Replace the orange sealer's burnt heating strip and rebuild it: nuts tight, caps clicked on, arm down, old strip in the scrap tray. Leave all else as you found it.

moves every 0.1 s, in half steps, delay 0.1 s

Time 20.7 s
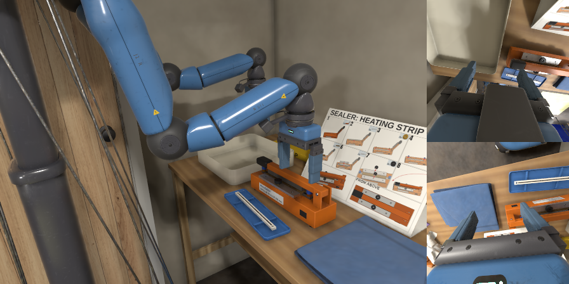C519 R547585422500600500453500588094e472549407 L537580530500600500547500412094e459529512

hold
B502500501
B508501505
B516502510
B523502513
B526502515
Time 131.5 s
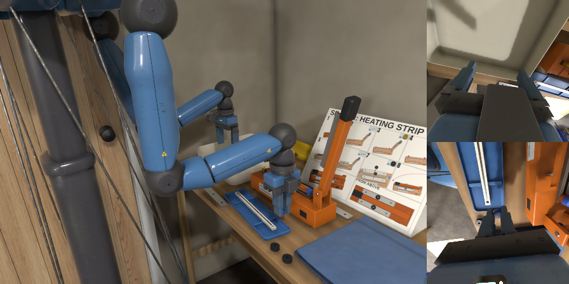C519 R541625437499600501588500548017e465576415 L507609544500600500553500415094e435572517

R502550452
R503544475
R501534493
R500520500
R500510500500500500515
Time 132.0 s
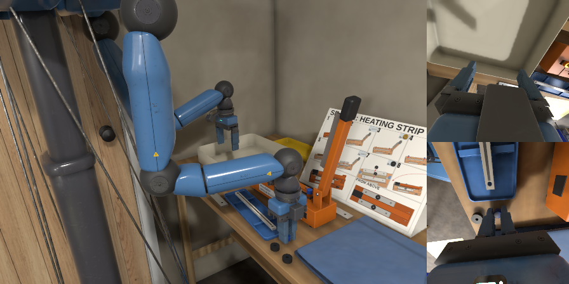C519 R541637426500600500588500548017e462576416 L507609544500600500553500415094e435572517

R500504500500500500511
hold
hold
hold
hold
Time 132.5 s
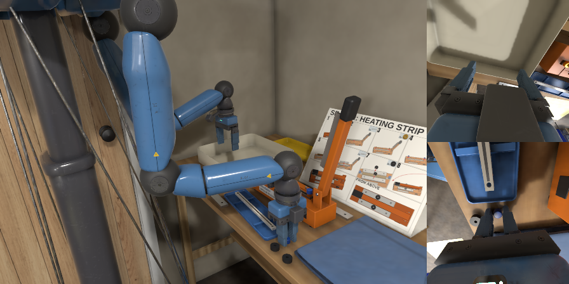C519 R541639426500600500588500548028e462576416 L507609544500600500553500415094e435572517

hold
hold
R500492500
R500484500
R500480500
R499476503500500500497
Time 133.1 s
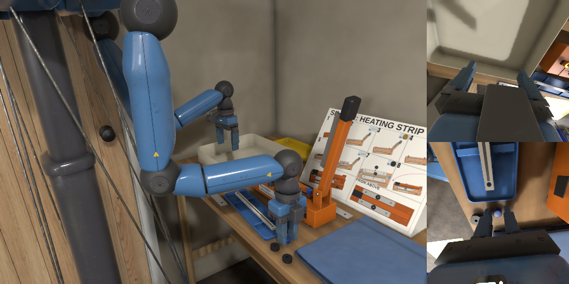C519 R541637426500600500588500548028e462576416 L507609544500600500553500415094e435572517

R499466513500500500497
R498456531
R499452555
R498450574
R498452585
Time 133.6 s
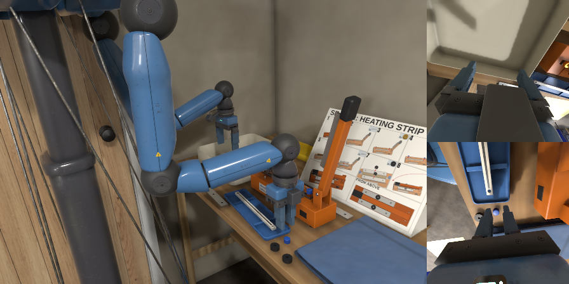C519 R541627433500600500588500548025e463576415 L507609544500600500553500415094e435572517

R496454590
R497454592
R497458592
R498470594
R497484598
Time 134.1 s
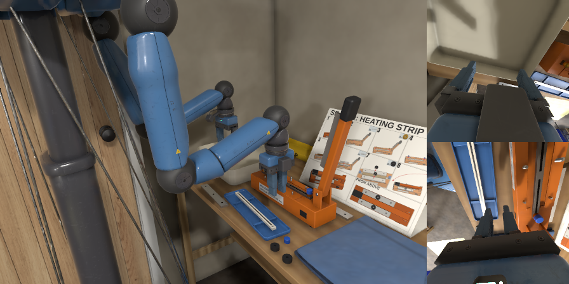C519 R540615457500600499588500548025e473576419 L507609544500600500553500415094e435572517

R496494601
R497498603
R497500603
R497502603
R497502598
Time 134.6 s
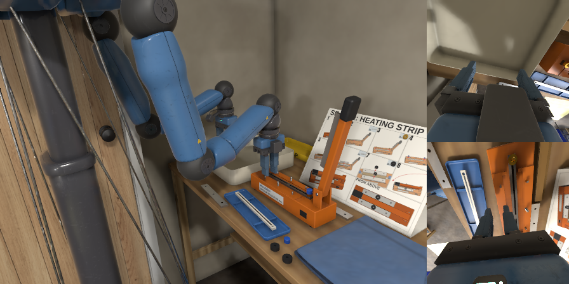C519 R539613485500600499588501548025e484574431 L507609544500600500553500415094e435572517

R498500590
R498500568
R499500544
R500500522
hold
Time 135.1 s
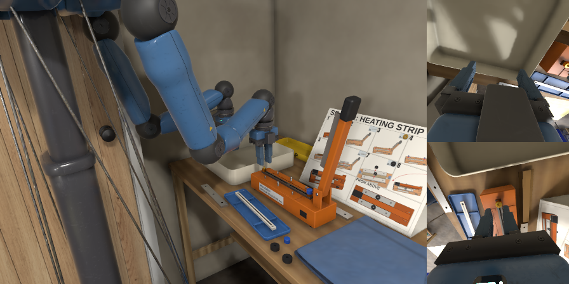C519 R538613506500600499588501548025e490569444 L507609544500600500553500415094e435572517

hold
hold
hold
R500510500
R499520498
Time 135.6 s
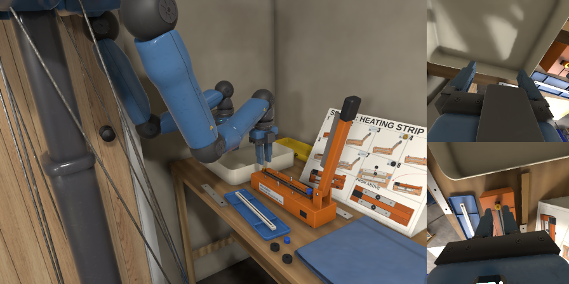C519 R538613506500600500588500548025e491569444 L507609544500600500553500415094e435572517

R499530498
R500534500
R500526500
R500514500
R500506500
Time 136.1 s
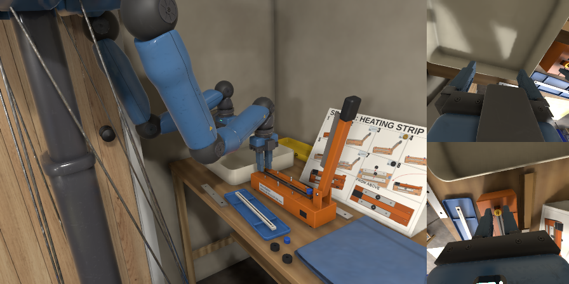C519 R538620506500600500588501548025e490569443 L507609544500600500553500415094e435572517

hold
hold
R500498500500500500495
hold
hold
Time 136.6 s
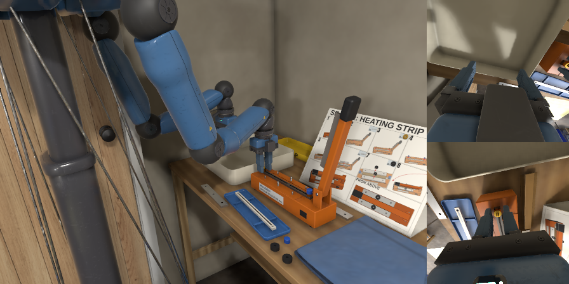C519 R538621506500600500588500548023e490569443 L507609544500600500553500415094e435572517

R499500498500500500495
hold
R500500500500500500495
hold
R500500500500500500495
R500500500500500500504
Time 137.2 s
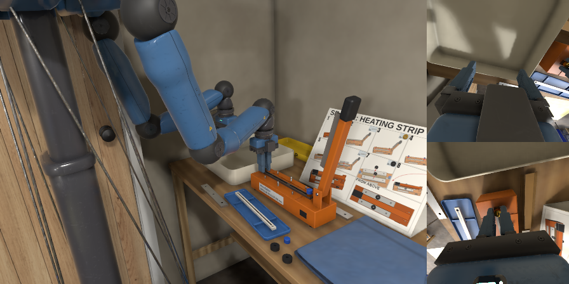C519 R538621506500600500588500548015e490569443 L507609544500600500553500415094e435572517

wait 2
R500492500
R500486500
R500478500
R500472500
R500476494
R502484484
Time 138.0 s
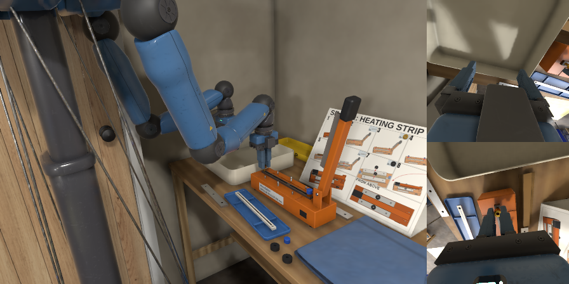C519 R538617506500600500588500548015e490569444 L507609544500600500553500415094e435572517

R505486459500500500500
R510486435
R514492412
R517496398
R517498394
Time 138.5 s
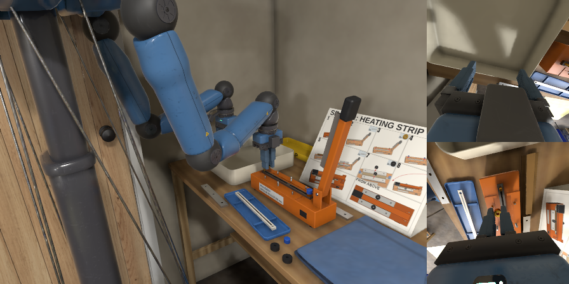C519 R541613493500600500588500548015e487572436 L507609544500600500553500415094e435572517

R516498396
R516500396
R517500394
R517500394
R516502396
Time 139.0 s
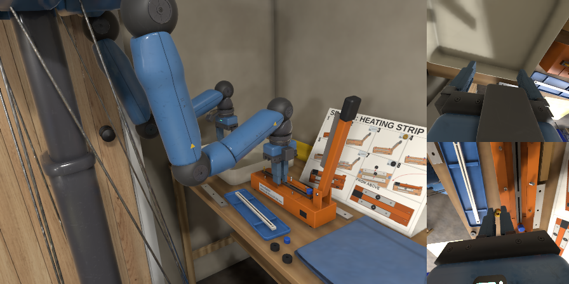C519 R545613464500600501588500548015e480575423 L507609544500600500553500415094e435572517

R514518403
R514538414
R513560426
R511574437
R509576453
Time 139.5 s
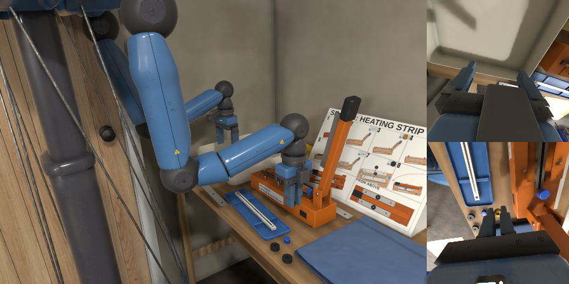C519 R549620439499600501588500548015e474576418 L507609544500600500553500415094e435572517

R506572467
R503556481
R501538493
R500522500
R500510500500500500515
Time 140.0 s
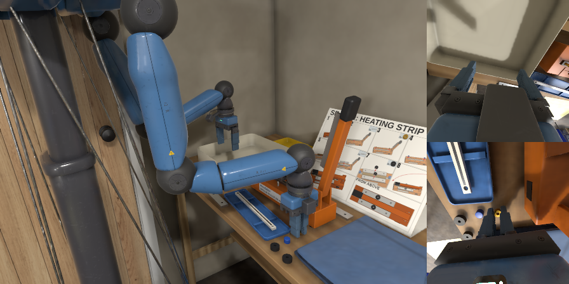C519 R550637431500600500588500548015e472576417 L507609544500600500553500415094e435572517

R500504500500500500511
hold
hold
hold
hold
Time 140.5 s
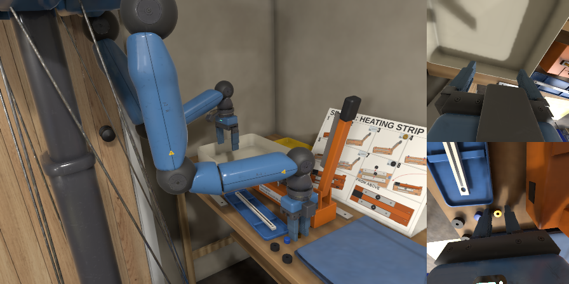C519 R550639431500600500588500548029e472576417 L507609544500600500553500415094e435572517

hold
hold
R500492500
R500484500
R500480500
R498478501500500500503
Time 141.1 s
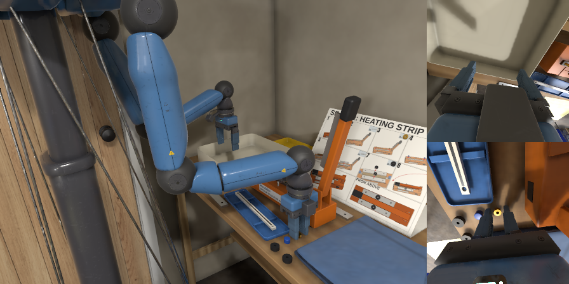C519 R550637431500600500588500548026e472576417 L507609544500600500553500415094e435572517

R498466505499500498500
R497450514497500499500
R494438528492500497500
R493434542489500494500
R495434552489500494500
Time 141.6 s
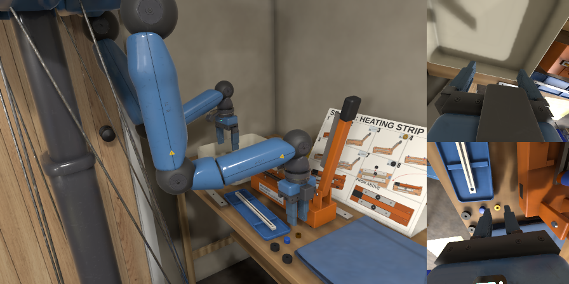C519 R550626434502600497588500548029e472576417 L507609544500600500553500415094e435572517

R502440558490500496500
R521458563492500497500
R542476565
R556488557497500499500
R562494541495500498500
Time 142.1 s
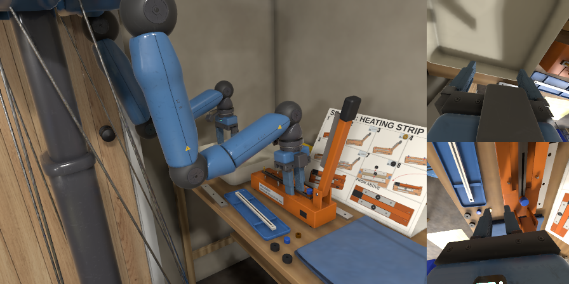C519 R554612450506599489588500548029e481575422 L507609544500600500553500415094e435572517

R553496524495500498500
R534496510497500497500
R516498502
R504498500499500498500
hold
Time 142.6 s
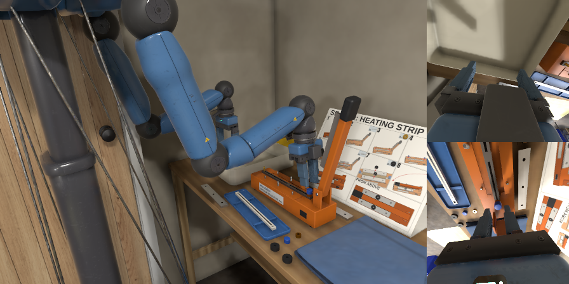C519 R565611457508599485588500548029e492572429 L507609544500600500553500415094e435572517

hold
hold
R500508500
R499518498
R499526498
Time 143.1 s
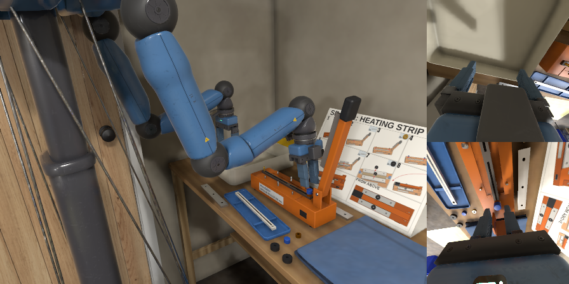C519 R565613457508598485588500548029e492572429 L507609544500600500553500415094e435572517

R500528500
R500522500
R500514500
hold
hold
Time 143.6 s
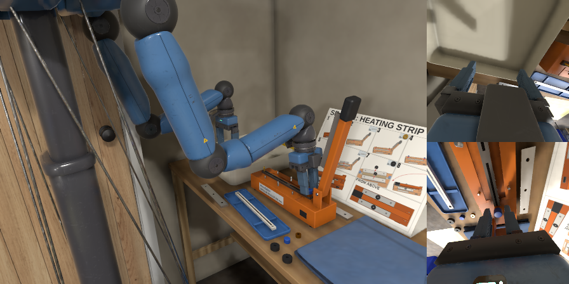C519 R565619457508598485588500548029e491573428 L507609544500600500553500415094e435572517

R500498500500500500471
hold
hold
hold
hold
hold
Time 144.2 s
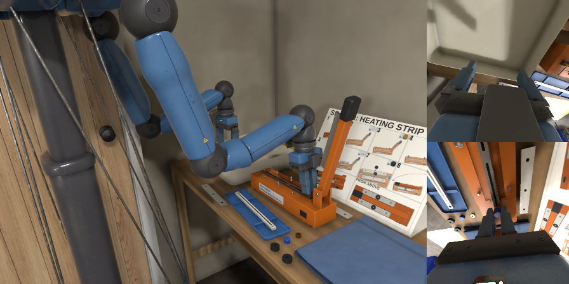C519 R565618457508598485588500548017e491573428 L507609544500600500553500415094e435572517

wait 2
R500496500
R500492500
R500486500
R500482500
R500484500
R497482499
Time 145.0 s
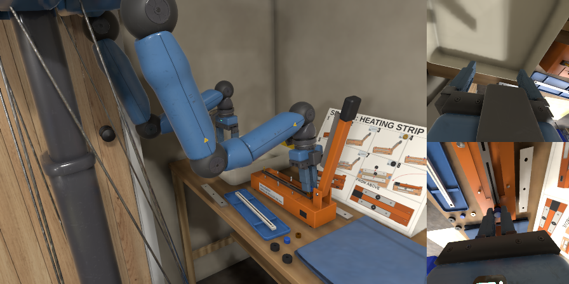C519 R565616457508598485588500548017e491572428 L507609544500600500553500415094e435572517

R491484495
R481490491
R459496478
R439502462
R442514444
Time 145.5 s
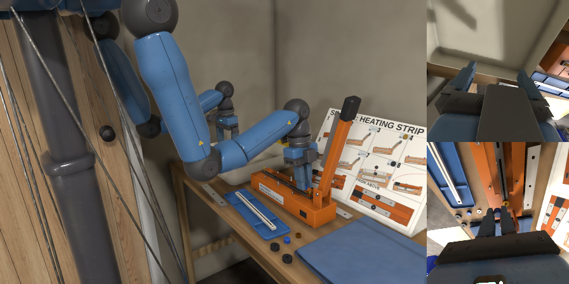C519 R559613453508598485588500548017e487574426 L507609544500600500553500415094e435572517

R453530428
R466542417
R475548413
R480550413
R481552417
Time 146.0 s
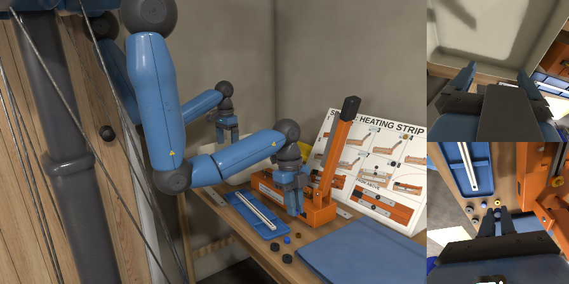C519 R549623432508599485588500548017e470576417 L507609544500600500553500415094e435572517

R483552433
R487550453
R494542474
R498532490
R499522498
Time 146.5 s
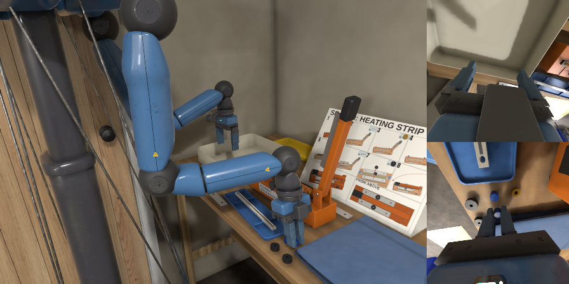C519 R545636419508599485588500548017e462576415 L507609544500600500553500415094e435572517

R500512500500500500514
R500510500500500500511
hold
hold
hold
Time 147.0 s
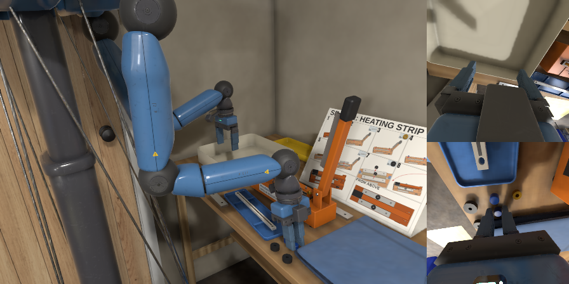C519 R545637419509598484588500548028e462576415 L507609544500600500553500415094e435572517

hold
hold
hold
R499498498
R499490498
R502482499
